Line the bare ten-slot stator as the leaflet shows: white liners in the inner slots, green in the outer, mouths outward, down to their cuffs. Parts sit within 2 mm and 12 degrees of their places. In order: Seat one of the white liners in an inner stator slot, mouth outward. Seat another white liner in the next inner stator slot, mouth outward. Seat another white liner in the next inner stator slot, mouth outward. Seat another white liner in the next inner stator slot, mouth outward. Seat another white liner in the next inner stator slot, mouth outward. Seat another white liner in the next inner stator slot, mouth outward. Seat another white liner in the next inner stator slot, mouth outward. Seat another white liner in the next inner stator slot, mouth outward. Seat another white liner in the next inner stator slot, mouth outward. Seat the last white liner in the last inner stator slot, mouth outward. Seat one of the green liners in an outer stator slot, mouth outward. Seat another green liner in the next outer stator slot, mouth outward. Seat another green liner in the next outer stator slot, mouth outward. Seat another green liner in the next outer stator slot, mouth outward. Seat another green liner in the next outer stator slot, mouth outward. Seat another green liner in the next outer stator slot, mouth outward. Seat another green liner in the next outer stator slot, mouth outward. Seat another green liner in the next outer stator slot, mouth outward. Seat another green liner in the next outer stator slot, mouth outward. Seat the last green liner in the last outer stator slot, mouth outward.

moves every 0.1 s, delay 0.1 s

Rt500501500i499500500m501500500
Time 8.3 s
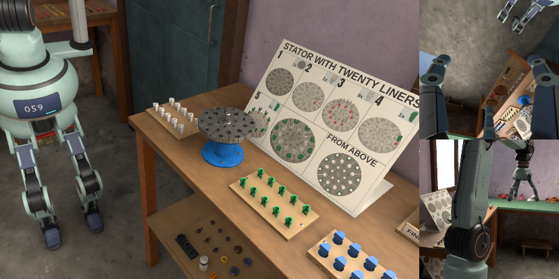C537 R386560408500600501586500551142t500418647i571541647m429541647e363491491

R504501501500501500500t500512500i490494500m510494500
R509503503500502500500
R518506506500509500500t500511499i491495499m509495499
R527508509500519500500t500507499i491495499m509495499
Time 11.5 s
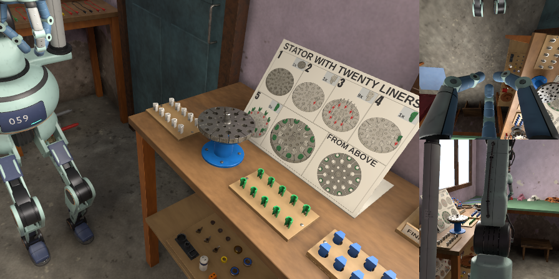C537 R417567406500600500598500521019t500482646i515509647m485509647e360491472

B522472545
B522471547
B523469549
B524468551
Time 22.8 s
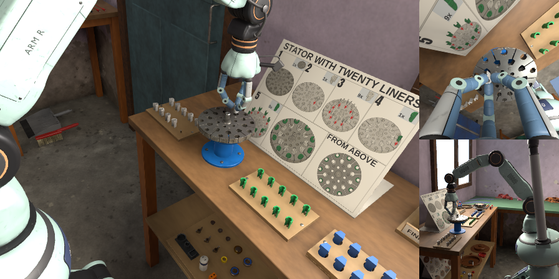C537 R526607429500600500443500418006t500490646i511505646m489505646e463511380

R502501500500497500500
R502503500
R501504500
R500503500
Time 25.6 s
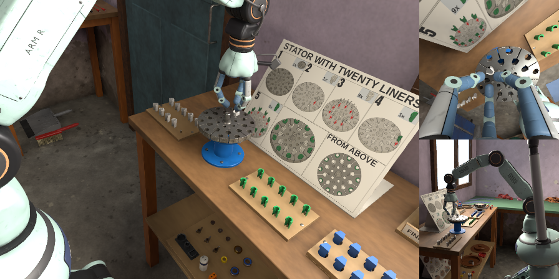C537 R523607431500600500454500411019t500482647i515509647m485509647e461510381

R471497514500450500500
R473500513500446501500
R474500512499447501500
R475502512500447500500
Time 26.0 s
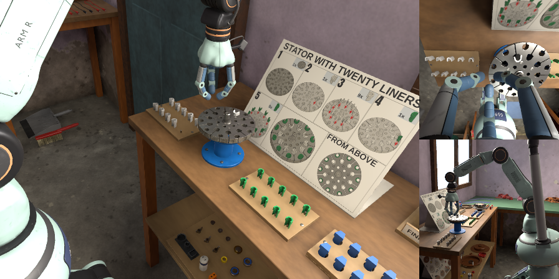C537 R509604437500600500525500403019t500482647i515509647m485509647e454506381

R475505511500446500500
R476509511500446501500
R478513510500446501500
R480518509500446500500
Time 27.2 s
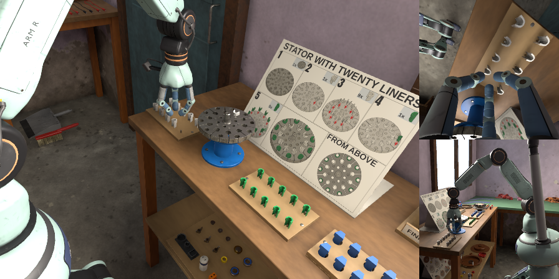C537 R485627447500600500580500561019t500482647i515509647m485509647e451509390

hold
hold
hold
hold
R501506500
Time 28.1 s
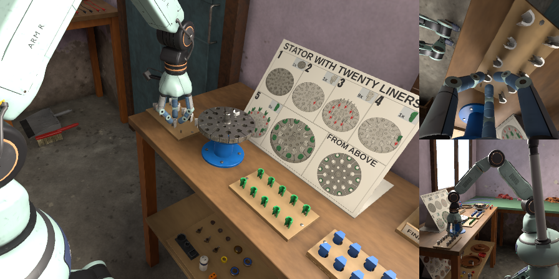C537 R485633447500600500580500560019t500482647i515509647m485509647e453511392

hold
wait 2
Rt500505500i496497500m504497500
hold
Rt500505500i496497500m504497500
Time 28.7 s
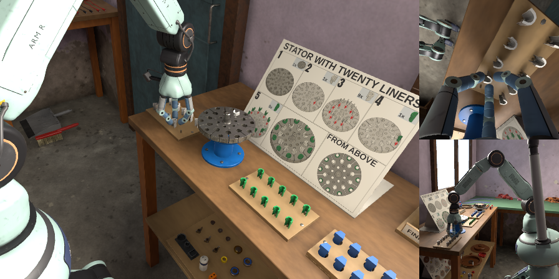C537 R485633447500600500581500559018t500483647i515509647m485509647e453512393

Rt500502499i498499499m503499499
Rt500504499i495498498m505498498
Rt500503498
Rt500503499i496497498m504497498
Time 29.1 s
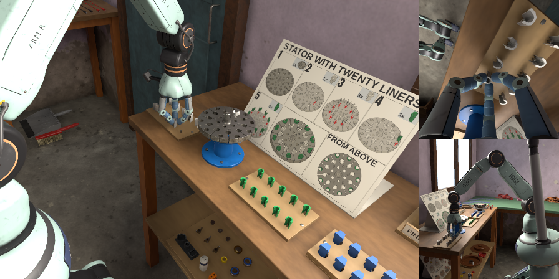C537 R485633447500600500581500559010t500488646i511506646m489506647e453512393

Rt500503499
Ri496498498
Rm504498498
R500496500
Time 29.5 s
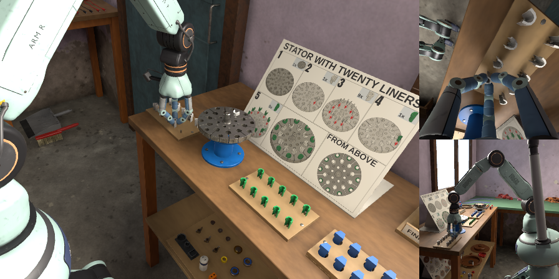C537 R485633447500600500581500559008t500489646i511506646m489506646e453512393

R500488500
R502475499500507500500
R505462498500518500500
R509460496500530500500
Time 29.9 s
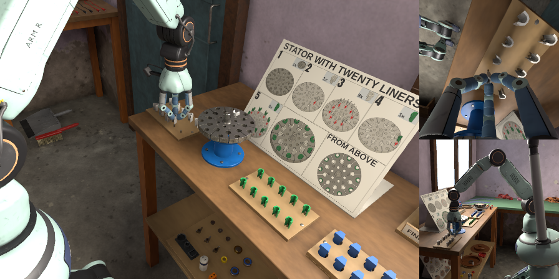C537 R486628447500600500583500556007t500489646i511506646m489506646e451509390

R514464493500543500500
R518471491500550500500
R520474490500551500500
R522477489500552500500
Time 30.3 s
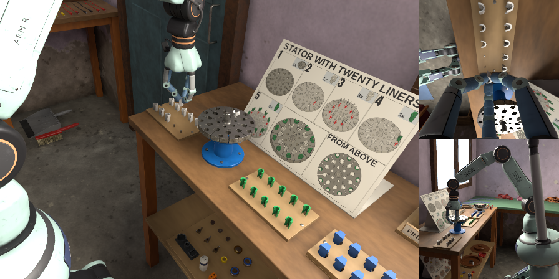C537 R491612444500600500600500500007t500490646i511506646m489505646e449504383

R524481488500552500500
R527487486500552500500
R529493486500551500500
R531497485500549500500
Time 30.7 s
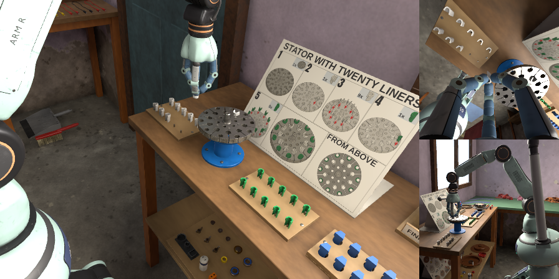C537 R502604439500600500570500429007t500490646i511505646m489505646e451504380

R531499484500545500500
R529503485500535500500
R525509488500522500500
R517512492499511499500
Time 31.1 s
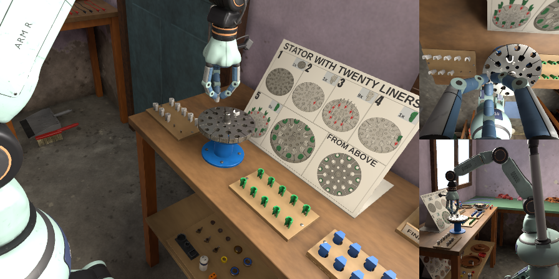C537 R515603433499600500512500401006t500490646i511505646m489505646e457506380

R508512496
R502508499
R500504500
hold
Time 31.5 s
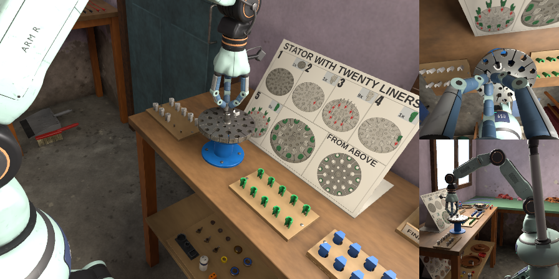C537 R520608431500600499502499400006t500490646i511505646m489505646e460509381

hold
hold
hold
R500501500500498500500
R499502500500497500500
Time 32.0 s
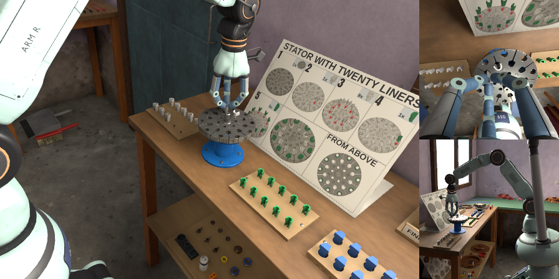C537 R520608431500600499503499400006t500490646i511505646m489505646e460509381

R499502500
R500502501
R500503501
R500504500
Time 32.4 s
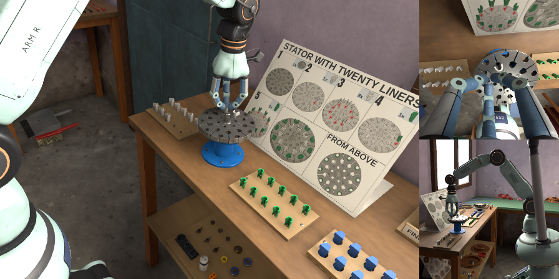C537 R520609431500600499505499400006t500490646i511505646m489505646e460509381

hold
hold
hold
R500504500t500500499
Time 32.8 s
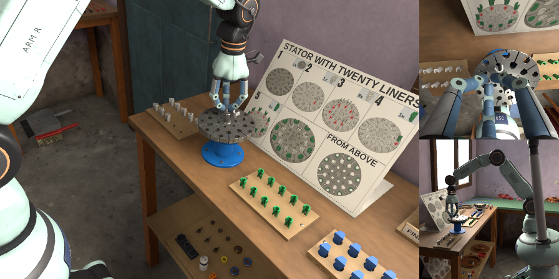C537 R520610431500600499505499400006t500490646i511505646m489505646e461509381

R500507500t500498500i499500499m501500499
R500506501t500495500i502502500m498502500
Rt500495501i503502501m497503501
R500500502t500495501i503503501
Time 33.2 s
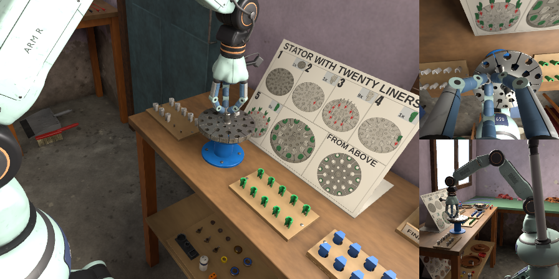C537 R520612431500600499505499400009t500488645i511506646m488506646e461510382

Rt500495502i502502501
R501500502
Rt500500501i502501501
R500500500t500501500
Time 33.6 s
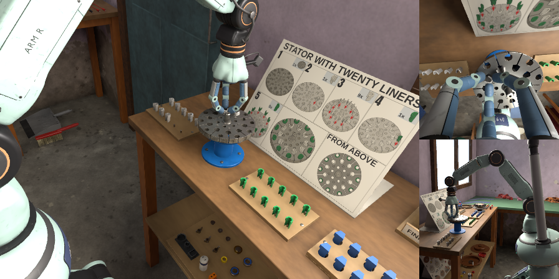C537 R520612432500600499505499400015t500483647i512508646m487508647e461510382

Ri503500501
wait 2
R498493501t500498500i505501501m498501500
R494485504501497500500i506501501
R482482511500487500500i502501500
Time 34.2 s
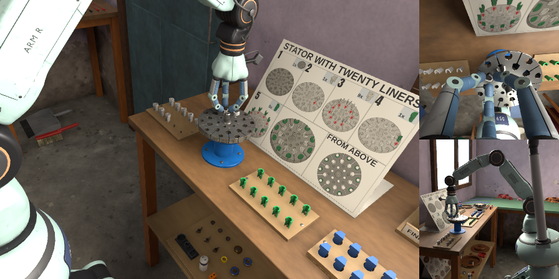C537 R519610432500600500505500400018t500483647i515508647m486508647e461510382

R471485517500475500500
R467490520500462500500i498500500
R469498519499453501500i499500500
R471504518499450501500
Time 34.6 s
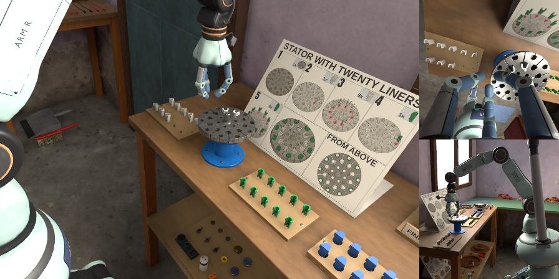C537 R507604439501600500549500413020t500482647i516509647m485509647e454506381

R472509517500450501500
R474513516501450500500
R475516515500450500500
R476519515500449501500
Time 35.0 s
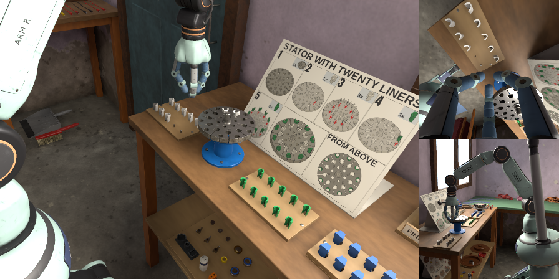C537 R495609446501600500596499472020t500482647i516509647m485509647e450505383

R477520514500450501500
R477521514500453500500
R478522513500461500500
R482525510500472500500
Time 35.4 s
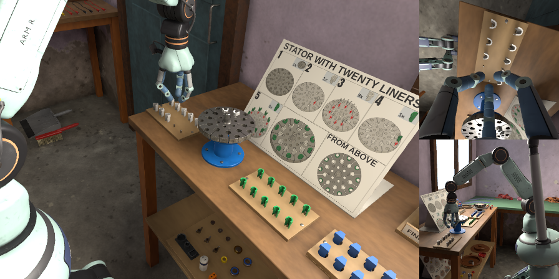C537 R484618452500600499591500542020t500482647i516509647m485509647e449507388

R489525507501485500500
R495520503501494501500
R498513501500498501500
R500507500
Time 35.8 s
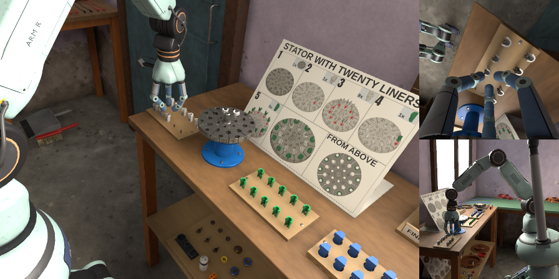C537 R480627454500600500580500560020t500482647i516509647m485509647e449510393

hold
R500500500
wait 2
R500506500
R500512500
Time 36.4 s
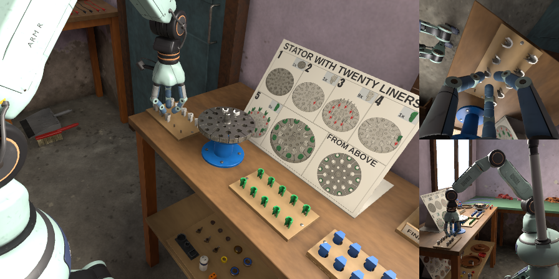C537 R480629454500600500580500560020t500482647i516509647m485509647e450511394

R500512500500501500500
R500509500
hold
hold
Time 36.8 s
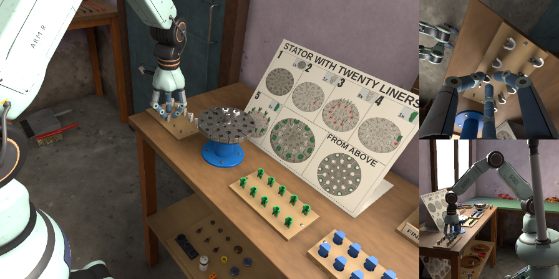C537 R480633455500600500580501560020t500482647i516509647m485509647e451513396

hold
Rt500506500i494497500m505497500
hold
Rt500506499i494497499m505497499
Rt500504498i495497497m505497497
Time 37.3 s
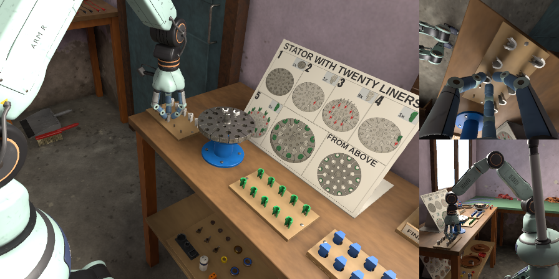C537 R480633454500600500580500560012t500486647i512507647m487507647e451513396

Rt500504498i495497497m505497497
hold
hold
hold
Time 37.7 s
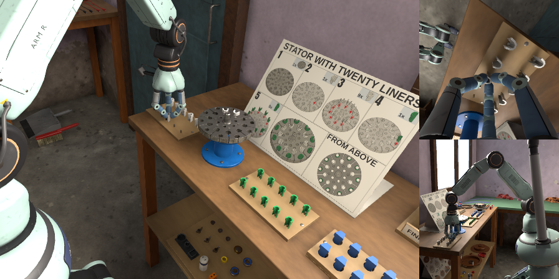C537 R480633454500600500580500560008t500489646i510506646m489506646e451513396

R500496500
R500489500
R502476498500504500500
R506463495500512500500
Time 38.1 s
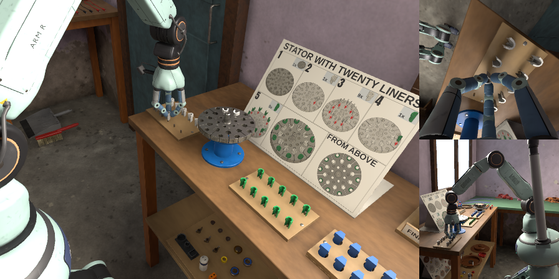C537 R480631454500600500580500560007t500489646i510506646m489506646e451512395

R513459489500524500500
R522464483500538500500
R527469479500546500500
R529471477499549500500
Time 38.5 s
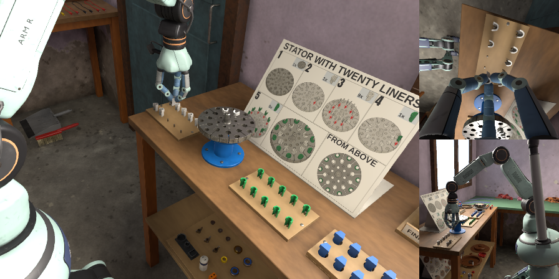C537 R486615450500600500596500527007t500490646i510505646m489505646e449506387

R531474475499550500500
R533481474500550500500
R533489474500545500500
R532495474500537500500
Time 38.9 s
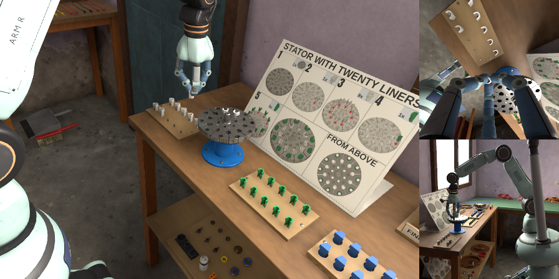C537 R500604440500600500589500454006t500490646i510505646m489505646e450503380

R528501478500527500500
R523508482499516499500
R515513488499507499500
R507512495
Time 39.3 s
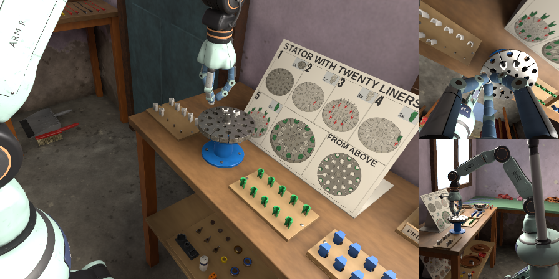C537 R512604430500600500562500421006t500490646i510505646m489505646e455504378

R501508499
R500504500
hold
R500500500
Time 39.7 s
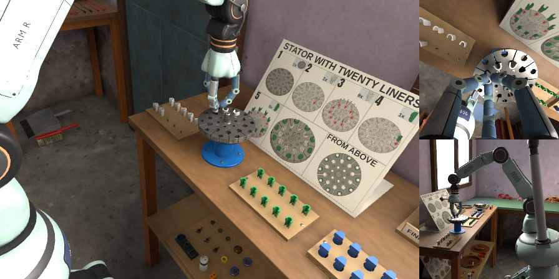C537 R514608429500600500560500420006t500490646i510505646m489505646e456505378

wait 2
R500501500
R500502499
R500502499
R500502500
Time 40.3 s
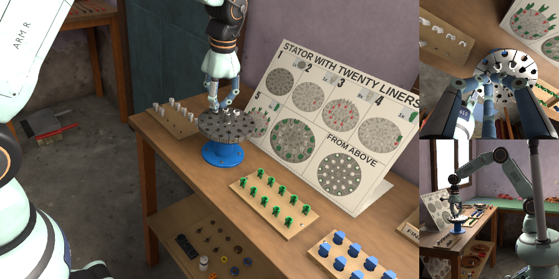C537 R514608429500600500561500420006t500490646i510505646m489505646e456505378

R500503500
R500504500
hold
hold
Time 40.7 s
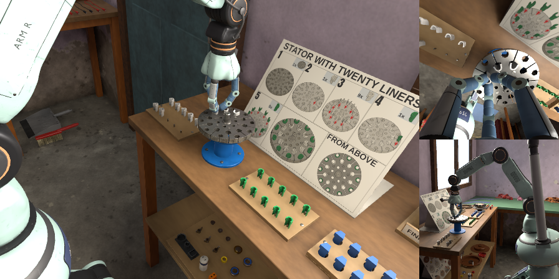C537 R514610429500600500561500420006t500490646i510505646m489505646e457506379

hold
R500504500
R500507500t500498500i499500499m501501499
R500506501t500495501i502502500m498502500
R499502501t500494501i503503501m497503501
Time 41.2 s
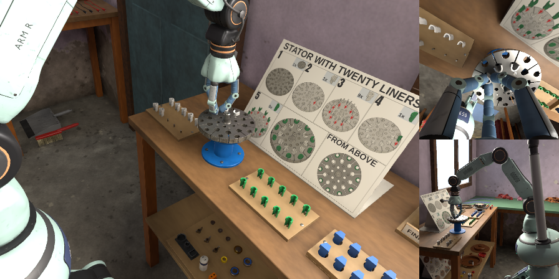C537 R514611429500600500561500420007t500490646i510505646m489505646e457506379

R499500501t500495501i503503501
R498500502t500495501
hold
Ri502500500
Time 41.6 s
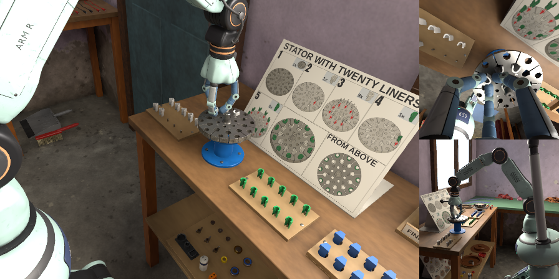C537 R513612429500600500561500420014t500485646i512508647m487508647e457506379

Rt500501500
Ri502500500
hold
Ri502500501
R500499500t500498500i504501501m498501500
R499492501i505501501
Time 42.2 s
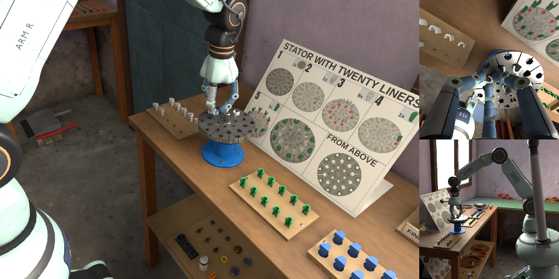C537 R513612429500600500561500420015t500484647i513508646m486508647e457506379

R496485505500498500500i505502501m499501500
R484483515500491500500i502501500
R472486524500482500500i499500500
R466494530500468500500
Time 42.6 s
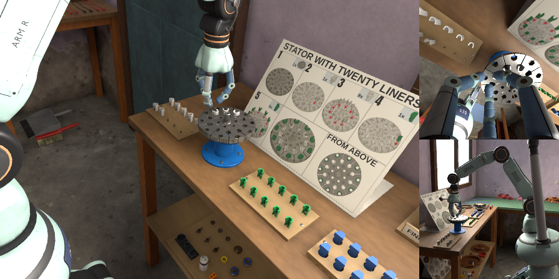C537 R508606434500600500568500427021t500482647i517509647m485509647e454505379

R464504532500456500500i498500500
R465513531500452501500
R466519530500450501500
R468521528500451500500
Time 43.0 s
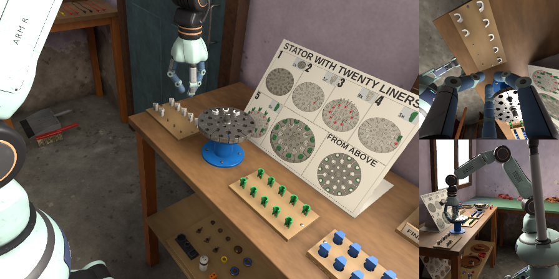C537 R492609447500600500599500483019t500482647i516509647m485509647e450504383

R469522527500452500500
R471522525500459501500
R475523522500469501500
R482524517501479500500
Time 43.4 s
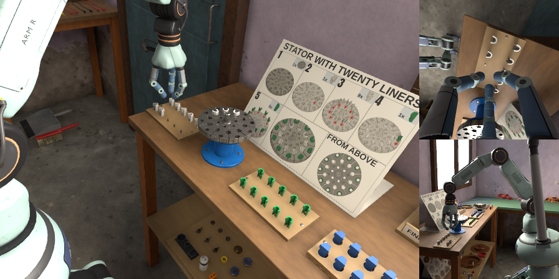C537 R479618458500600499588500548019t500482647i515509647m485509647e448508391

R489524511501489500500
R494519504
R498512501
R500506500
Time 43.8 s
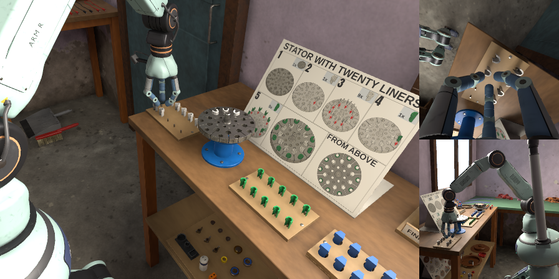C537 R474627462500600500580500560019t500482647i515509647m485509647e448513397

R500502500
hold
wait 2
R500506500
R500512500
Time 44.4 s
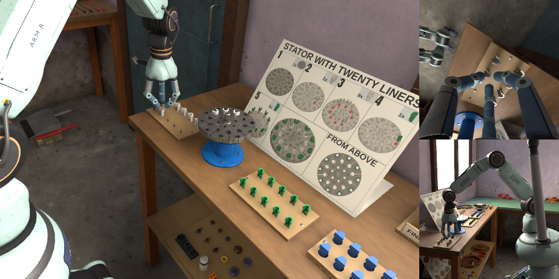C537 R474628462500600500580500560019t500482647i515509647m485509647e448513398

R500513500
R500509500500501500500
R500505499
hold
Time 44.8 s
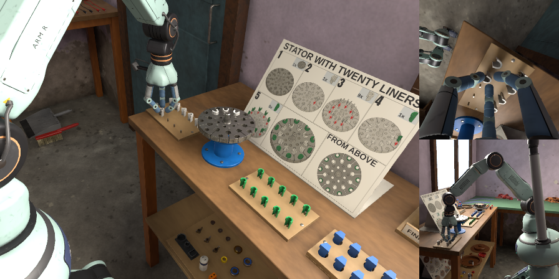C537 R474633462500600500580500559019t500482647i515509647m485509647e449515400

hold
hold
Rt500505500i495497500m505497500
hold
Rt500505500i495497500m505497500
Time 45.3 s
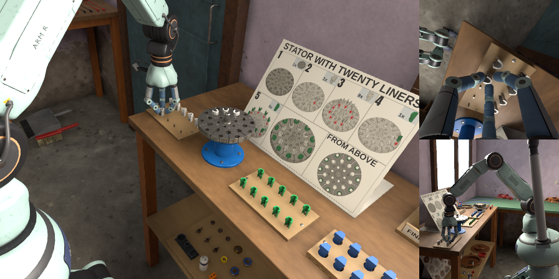C537 R474634461500600500581500559015t500485647i514508647m487508647e449515400

Rt500502499i496498498m503498498
Rt500503498i495497497m505497497
Rt500504498i495497497m505497497
hold
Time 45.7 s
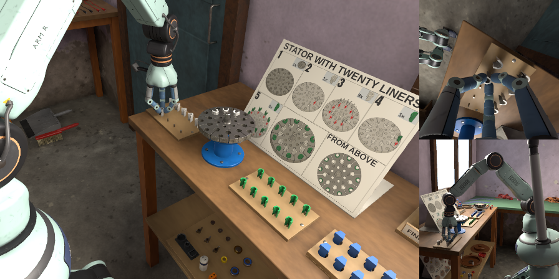C537 R474634462500600500581500559008t500487646i510506646m490506646e449515400

hold
hold
hold
R500495500
R500488500
